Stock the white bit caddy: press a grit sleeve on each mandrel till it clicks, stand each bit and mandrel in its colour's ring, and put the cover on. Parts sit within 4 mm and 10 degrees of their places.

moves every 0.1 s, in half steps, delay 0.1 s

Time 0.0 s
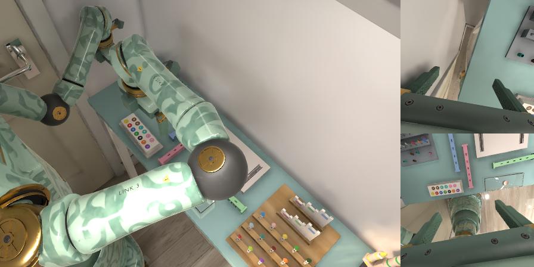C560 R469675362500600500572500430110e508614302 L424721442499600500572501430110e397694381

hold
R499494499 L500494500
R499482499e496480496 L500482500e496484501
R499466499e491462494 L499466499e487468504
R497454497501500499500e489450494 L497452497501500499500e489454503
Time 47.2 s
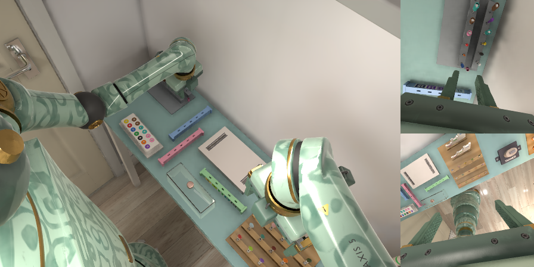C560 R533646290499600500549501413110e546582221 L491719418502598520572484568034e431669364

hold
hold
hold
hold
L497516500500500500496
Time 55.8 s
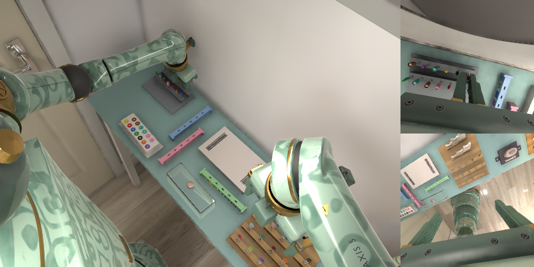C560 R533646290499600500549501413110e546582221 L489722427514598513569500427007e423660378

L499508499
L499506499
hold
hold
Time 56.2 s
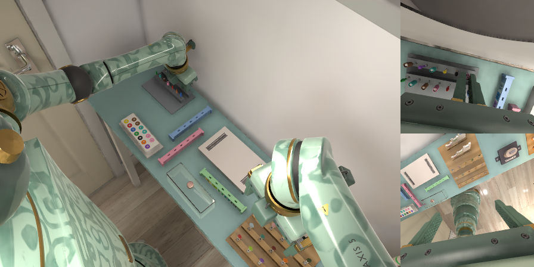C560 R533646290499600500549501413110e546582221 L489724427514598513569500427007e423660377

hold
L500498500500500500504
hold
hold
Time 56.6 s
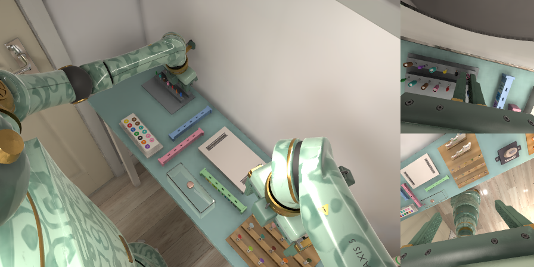C560 R533646290499600500549501413110e546582221 L489724427514598513569500427007e423660377

hold
L500492500
L500480500
L499474501501500499500
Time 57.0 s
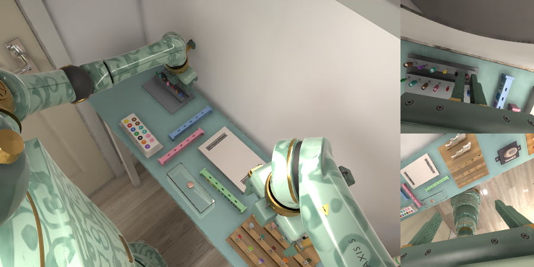C560 R533646290499600500549501413110e546582221 L489724427514598513569500427011e423660377

L501480501506500494500
L503490503507500493500
L501496501
hold
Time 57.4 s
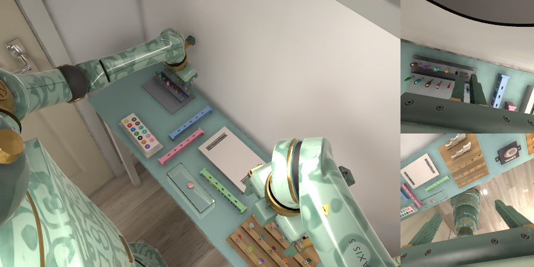C560 R533646290499600500549501413110e546582221 L489720427517597516569500427011e420660378

hold
L500500500500500500489
hold
hold
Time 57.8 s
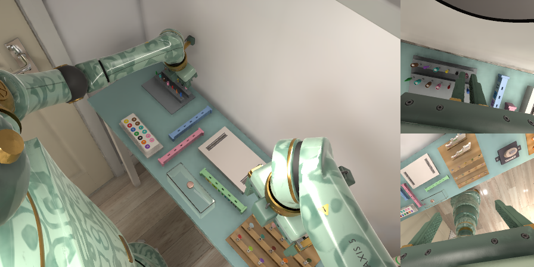C560 R533646290499600500549501413110e546582221 L489720427517597516569500427000e420660378

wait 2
L499508499
L499520499
L500522500
L500522500
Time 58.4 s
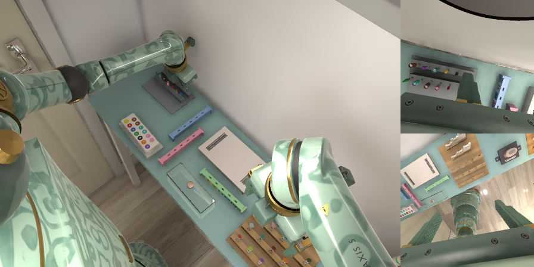C560 R533646290499600500549501413110e546582221 L490721427518597517569500427000e421660377

L500528500
L499530501
L499532501
L501504504500500500510
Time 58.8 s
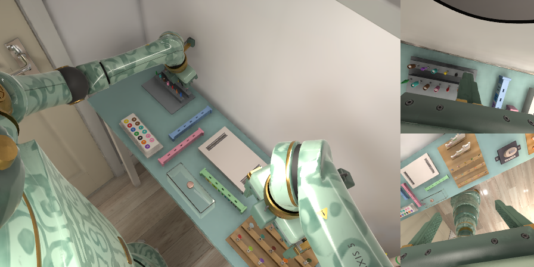C560 R532645289499600501549501413110e546582221 L490721428518597517569500427000e421660377

L500504503500500500505
hold
hold
hold
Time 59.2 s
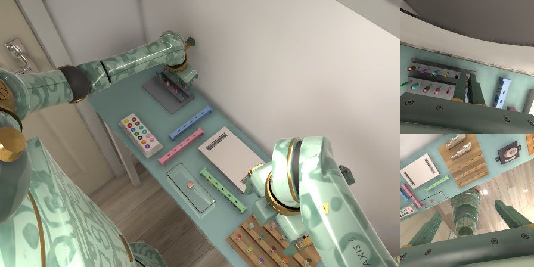C560 R533646291499600500549500413110e546582221 L490722428518597517569500427007e421660377

hold
hold
hold
hold
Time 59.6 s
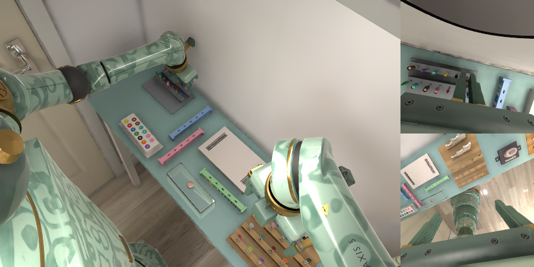C560 R533646290499600500549501413110e546582221 L490722428519597517569500427007e421660377

hold
L500500500499500501504
hold
hold
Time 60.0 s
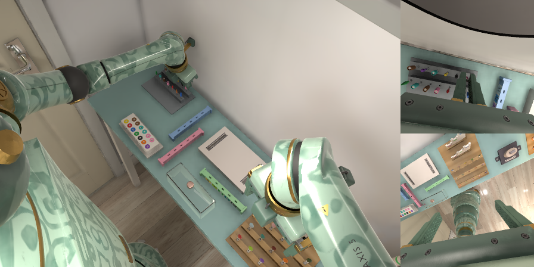C560 R533646290499600500549501413110e546582221 L490722428518597517569500427011e421660377

L499492499
L497482500
L479484507496500504500
L460490517489500511500
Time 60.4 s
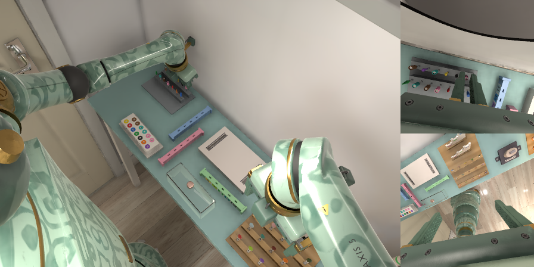C560 R533646290499600500549501413110e546582221 L490720428518597517569500427011e421660378

L468496516
L487498504496500504500
hold
hold
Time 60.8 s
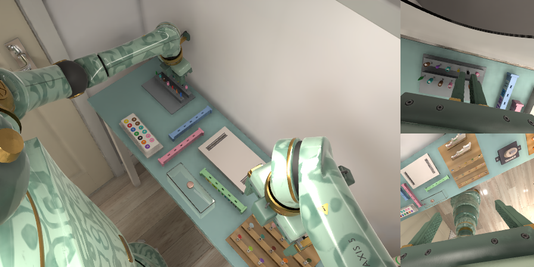C560 R533646290499600500549500413110e546582221 L484719431513599512569500427011e421658380

L500500500500500500489
hold
hold
L499498499
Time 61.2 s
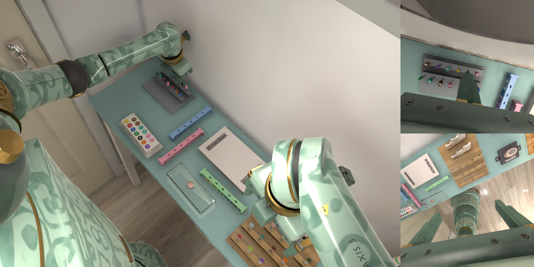C560 R533646290499600500549501413110e546582221 L484719431512599511569500427000e421658380

L497498500
L486500514
L475502528499500501500
L469502537497500503500
L469504534497500503500
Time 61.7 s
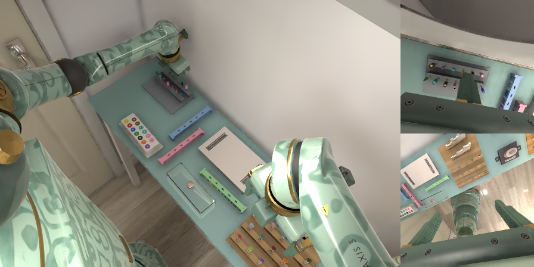C560 R533646290499600500549501413110e546582221 L482719434512599511569500427000e420657381

L480508523
L492516509500500503500
L500520500
L501520499500500500500
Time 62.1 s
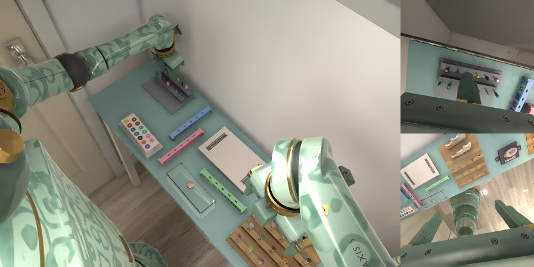C560 R533646290499600500549501413110e546582221 L477721439510599509569500427000e422655382

L499526499
L499530499
L499532499
L499530499
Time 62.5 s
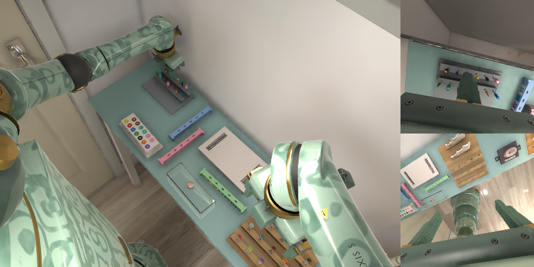C560 R533645290499600501549501413110e546582221 L478722439511599510569500427000e423654382

L497516497
L497502497
L497498497
hold
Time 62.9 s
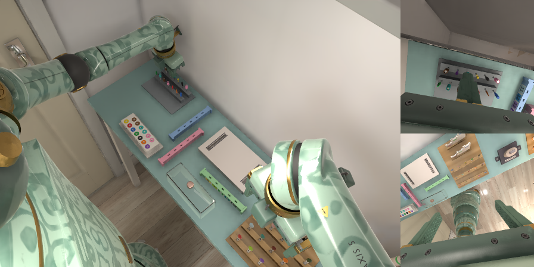C560 R533646290499600500549501413110e546582221 L477722439510599510569500427000e422655382

L500498497
hold
hold
hold
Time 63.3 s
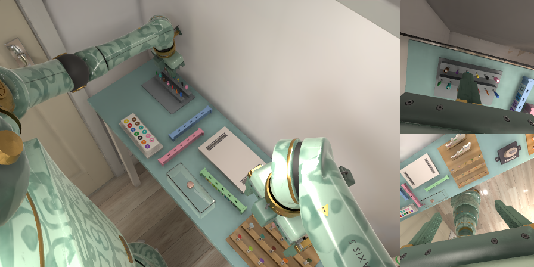C560 R533646290499600500549501413110e546582221 L477721439510599509569500427000e422655382

hold
L499492496
L496488490
L484490470
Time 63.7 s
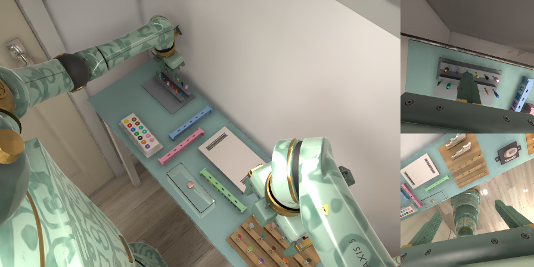C560 R533646290499600500549501413110e546582221 L477721438510599509569500427000e421655382

L473498453
L479508465
L491518486
L500522500
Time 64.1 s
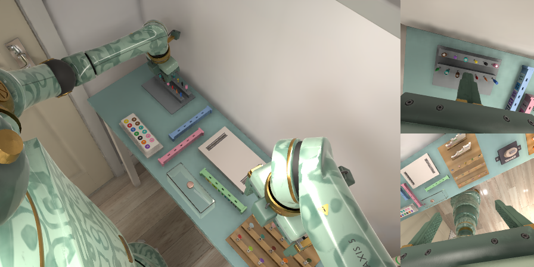C560 R533646290499600500549501413110e546582221 L473720431510599510569500427000e413658380

L501520501
L499526499
L499530499
hold
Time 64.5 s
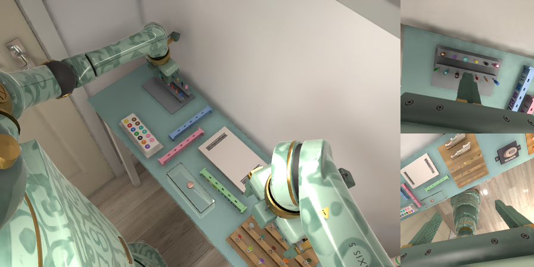C560 R533645290499600500549501413110e546582221 L474721431511599510569500427000e413658380

L499528499
L499514499
L497500497
L499496499
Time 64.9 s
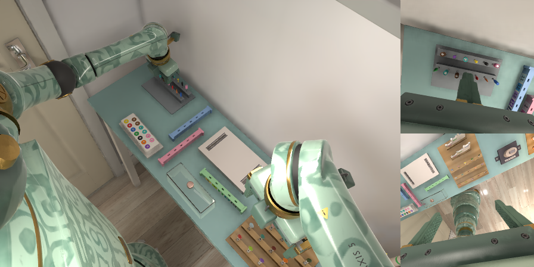C560 R533646290499600500549501413110e546582221 L474721431510599510569500427000e413658380

hold
hold
hold
L497494503
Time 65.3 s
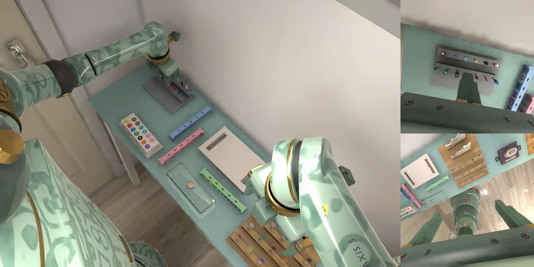C560 R533646290499600500549501413110e546582221 L474721431510599509569500427000e413658380

L494490506
L484490516
L476496524
L482508518
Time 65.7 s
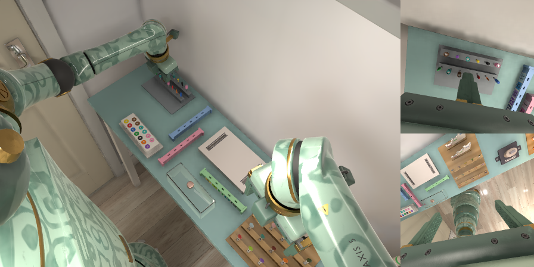C560 R533646290499600500549501413110e546582221 L472720433510599510569500427000e412657381

L493518507
L500522500
L500522497
L500526497
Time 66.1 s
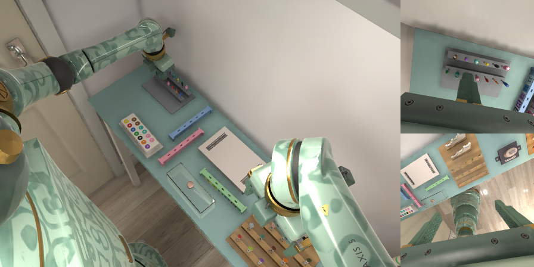C560 R533645290499600500549501413110e546582221 L470721436510599510569500427000e412657381

L499530499
hold
hold
L497514497
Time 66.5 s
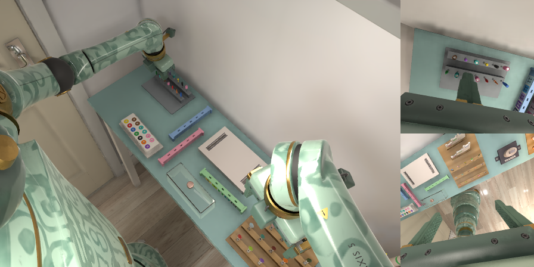C560 R533645290499600501549501413110e546582221 L470721436511599510569500427000e413657381

L496500496
L499498499
L500498497
hold
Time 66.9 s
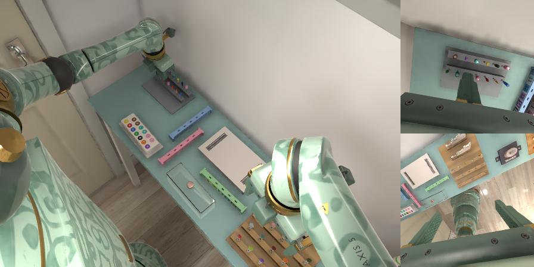C560 R533646291499600500549500413110e546582221 L470721436510599509569500427000e412657381

hold
L500498500
hold
L499492501
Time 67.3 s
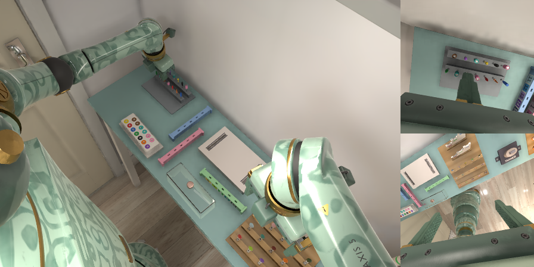C560 R533646290499600500549501413110e546582221 L470721435510599509569500427000e412657381

L496488504
L484492516
L475498526
L480508520
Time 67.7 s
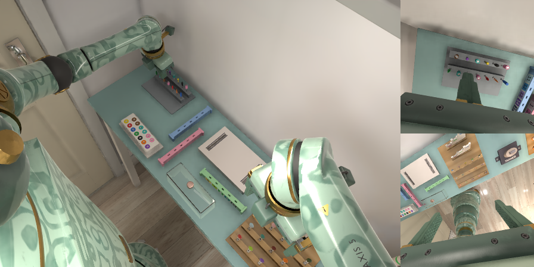C560 R533646290499600500549501413110e546582221 L468720437510599509569500427000e411656382

L493518507
L500520500
L500520500
L499526499
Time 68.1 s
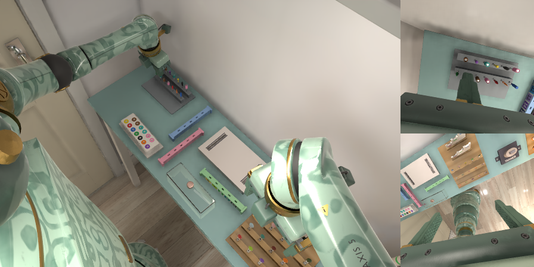C560 R533646290499600500549501413110e546582221 L466721440510599510569500427000e411656382

L499530499
hold
L499528499
L501504504500500500510
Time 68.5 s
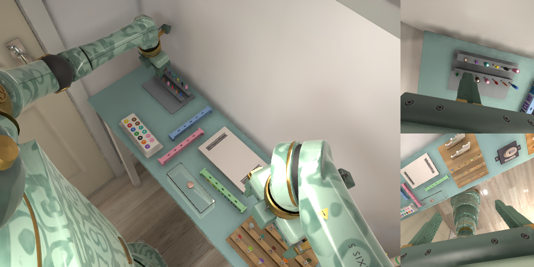C560 R533646289499600501549501413110e546582221 L466721440511599510569500427000e412655382

L501504504500500500505
hold
hold
hold
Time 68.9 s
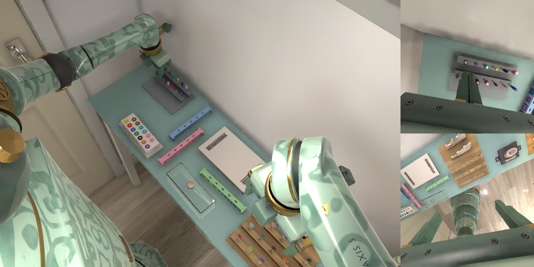C560 R533646290499600500549501413110e546582221 L467721441511599510569500427000e412655383

hold
hold
hold
L499502501499500501500
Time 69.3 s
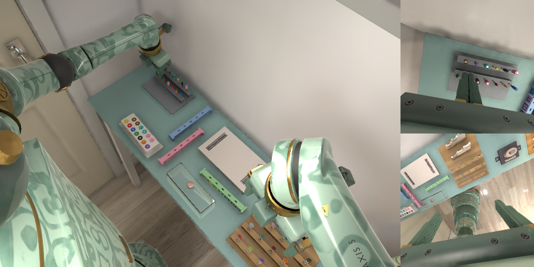C560 R533646290499600500549501413110e546582221 L467721440511599510569500427000e412655383

L501498507
L511496523499500501500
L520498537
L516508527
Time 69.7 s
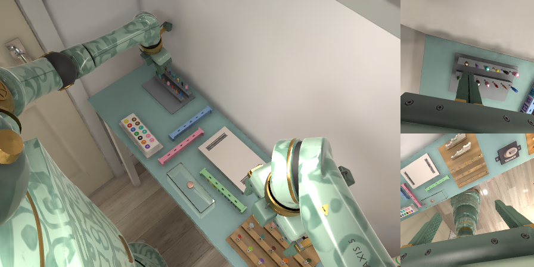C560 R533646290499600500549501413110e546582221 L467721442510599510569500427000e416654384

L506516508
L500520500
L499528499
L499532499
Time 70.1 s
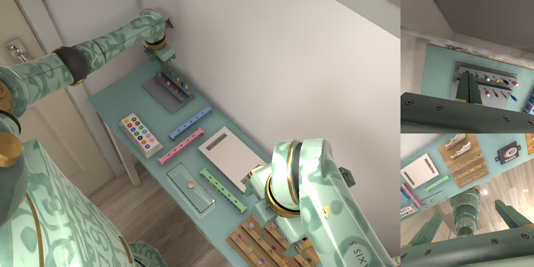C560 R533646290499600500549501413110e546582221 L470722446510599509569500427000e422651385

L499536499
hold
L501506504499500501500
hold
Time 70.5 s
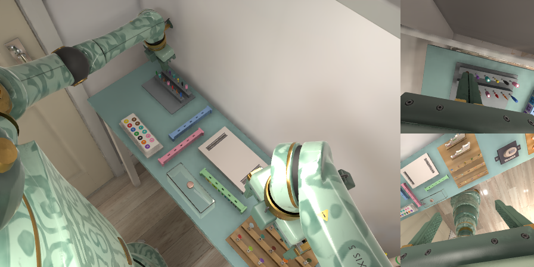C560 R533645289499600501549501413110e546582221 L470722447511599511569500427000e423651385

L501506504
hold
hold
hold
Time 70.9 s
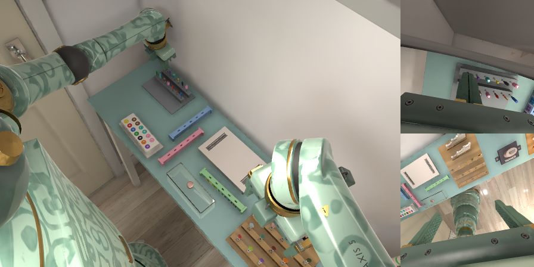C560 R533646290499600500549501413110e546582221 L470722447510599510569500427000e423651385

hold
hold
hold
L500506500500500500512
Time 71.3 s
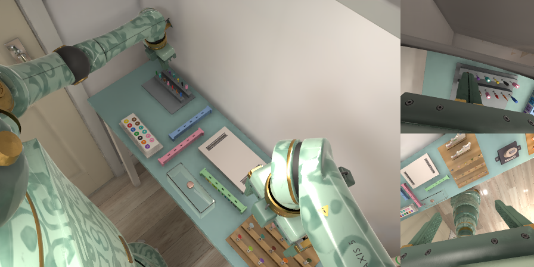C560 R533646290499600500549501413110e546582221 L470722447510599510569500427000e423651385

hold
hold
hold
hold
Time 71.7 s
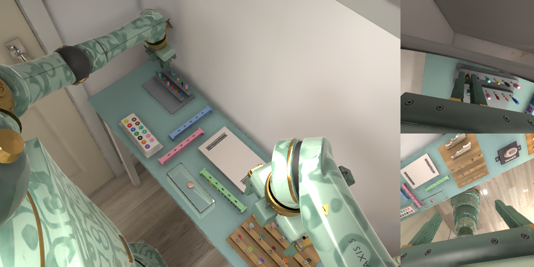C560 R533646291499600500549500413110e546582221 L470723448510599510569500427012e423651385

L499496499
L500494500501500499500
L501490499506500494500
L503486497507500490500
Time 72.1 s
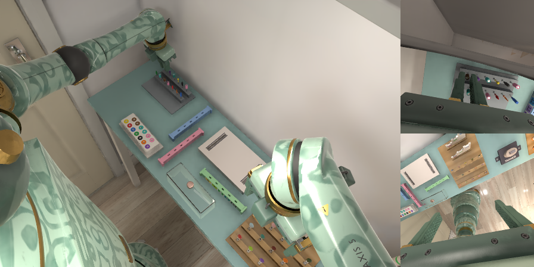C560 R533646290499600500549501413110e546582221 L470722447511599510569500427012e423651385

L501490496506500491500
hold
hold
L500498500
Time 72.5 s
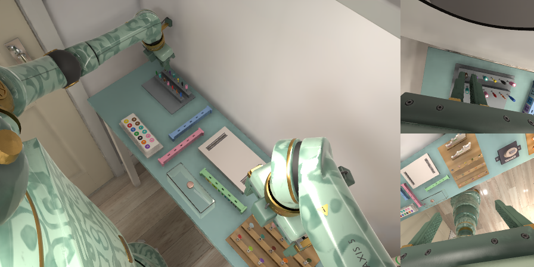C560 R533646290499600500549501413110e546582221 L471720447516598514569500427012e417653384

L500498500
L499500501
L497506503
L499510504
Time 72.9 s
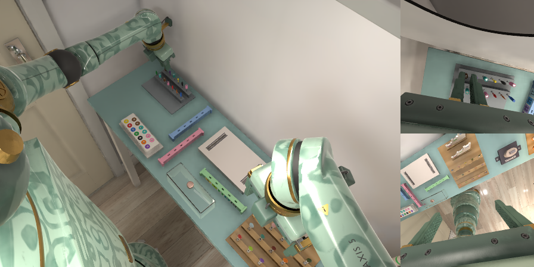C560 R533646290499600500549501413110e546582221 L471720447515598514569500427012e417653384

L500514500
L501514499
L499512499501500501500
L500506500
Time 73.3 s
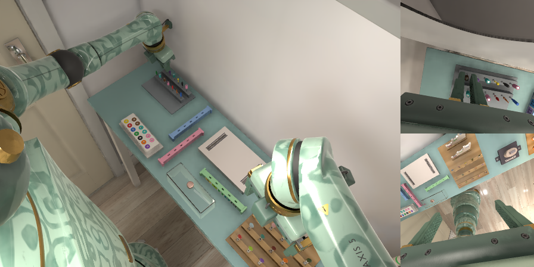C560 R533646290499600500549501413110e546582221 L471723448515598514569499427012e419653384

hold
hold
hold
L499500499500500500497
hold
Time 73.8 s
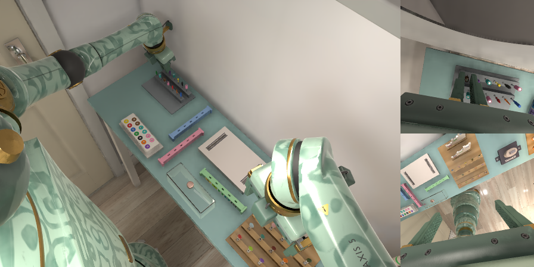C560 R533646290499600500549501413110e546582221 L471724448515598515569500427012e419654384

L499498499500500500497
hold
L500492500
L500480500500500500497
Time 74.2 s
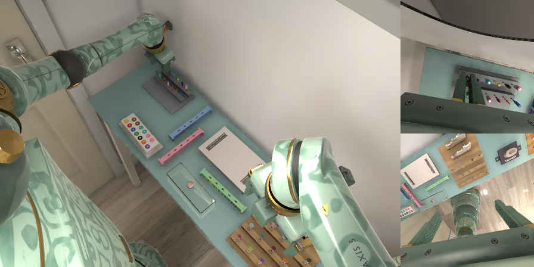C560 R533646290499600500549501413110e546582221 L471724447515598514569500427008e419654384

L500462500
L499442499
L496436493
L490450479
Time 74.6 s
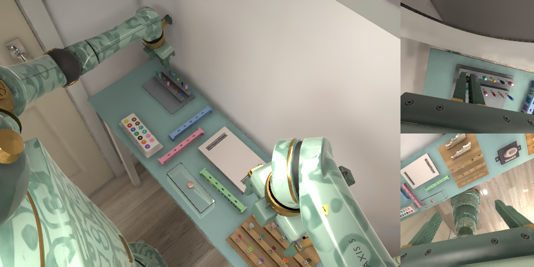C560 R533646290499600500549501413110e546582221 L471716447515598515569500427007e416653385

L483470460499502499500
L472486441
L464496425500502500500
L462500417499504501500
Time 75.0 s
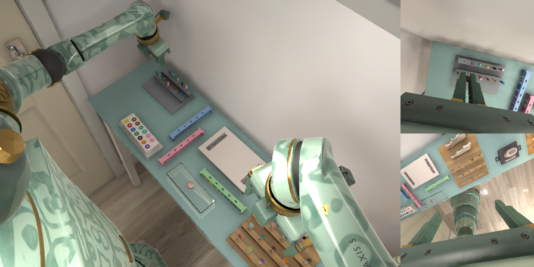C560 R533646290499600500549501413110e546582221 L468709441516598515568500427007e404653384

L462500414
L462500414
L462500414499502499500
L460502412e433492471
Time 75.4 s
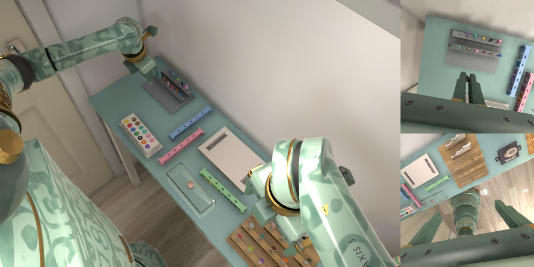C560 R533646290499600500549501413110e546582221 L459708422515598515567501426007e387653379

L460502415499502501500e442494468
L463500421499502501500e449494469
L470502431
L476506448497502500500
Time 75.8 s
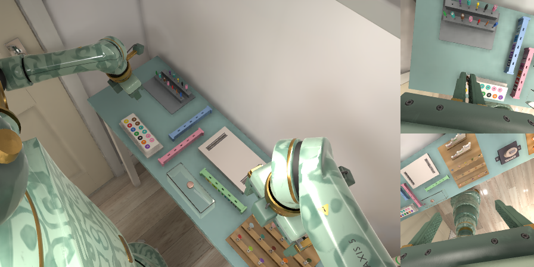C560 R533646290499600500549501413110e546582221 L452708406516598514565501424007e374651373

L484506468
L494502486
L499500496500500500500
L500500500
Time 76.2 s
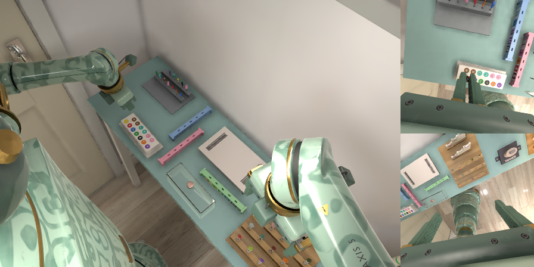C560 R533646290499600500549501413110e546582221 L447709396516598513565500424007e369651369

hold
hold
hold
L500520497
L501540496
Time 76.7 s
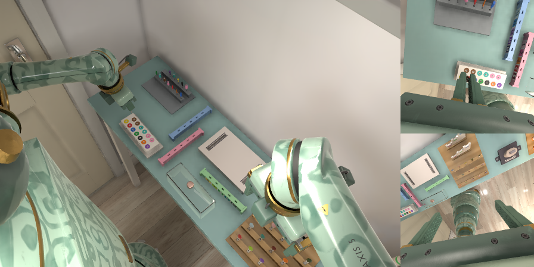C560 R533646290499600500549501413110e546582221 L448709396516598513565500424007e369651369

L501540499
L500530500
L501522499
L500518500
